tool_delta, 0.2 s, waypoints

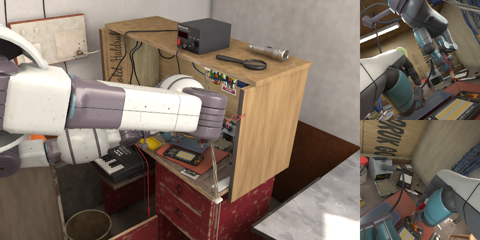R 108 734 1214, 9 100 3, 98 -8 -20, 0, tips 22 44 153, 25 70 155, 9 56 79. L 43 761 1287, 71 65 27, -54 75 -39, 0, tips 24 -45 133, 27 -72 135, 9 -54 93. Base. Camera 1592, 1 47 88, 100 -3 0

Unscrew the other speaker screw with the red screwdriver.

R500500502501500494500t502513496i502486495m500500500 L500500500t500500500i500500500m500500499 B500500500
